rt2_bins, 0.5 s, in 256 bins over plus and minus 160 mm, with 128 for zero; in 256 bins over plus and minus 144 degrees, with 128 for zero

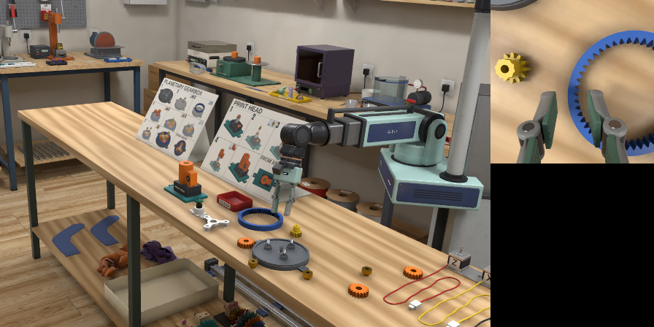R 509 396 55, 11 31 -95, 94 -33 0, 29. Base. Camera 504 1917 707, 8 -94 -32, -99 -10 5

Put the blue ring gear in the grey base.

0 128 128 115 128 128 127 179 128 128 128
